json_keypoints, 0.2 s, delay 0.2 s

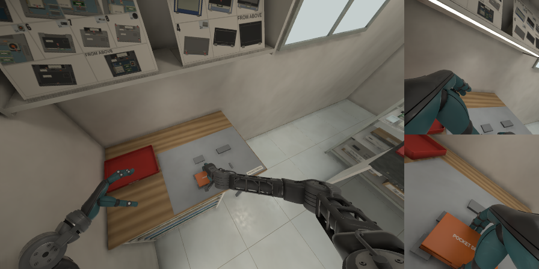R 481 -189 23, 0 1 -100, 100 -2 0, 71, tips 15 5 125, 24 90 125, 7 91 125, -10 43 56. L 458 135 340, 0 -84 -54, -99 8 -13, 96, tips 15 12 123, 21 -106 124, 4 -106 125, -13 -107 122. Base. Camera 227 -31 834, 55 -25 -80, -42 -91 0
{"right": {"points": [480.5, -189.8, 143.0, 435.5, -188.2, 22.8, 526.4, -189.9, 23.2], "thumb": [15.5, 4.6, 124.6], "index": [24.1, 90.4, 125.2], "middle": [6.7, 90.5, 125.0], "ring": [-9.9, 43.0, 55.6]}, "left": {"points": [457.4, 236.2, 404.9, 400.5, 139.8, 332.6, 515.3, 131.0, 347.1], "thumb": [15.0, 12.0, 123.1], "index": [21.1, -105.6, 124.2], "middle": [4.0, -106.2, 125.3], "ring": [-12.6, -106.9, 121.5]}, "base": [0.0, 0.0, 0.000]}

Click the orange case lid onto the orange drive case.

{"right": {"points": [479.9, -190.1, 131.4, 442.4, -188.8, 11.3, 518.3, -190.2, 11.6], "thumb": [18.2, 44.7, 117.3], "index": [22.7, 70.4, 124.3], "middle": [5.5, 69.5, 121.9], "ring": [-9.9, 43.0, 55.5]}, "left": {"points": [457.4, 236.6, 404.8, 400.4, 140.2, 332.5, 515.2, 131.3, 347.0]}}
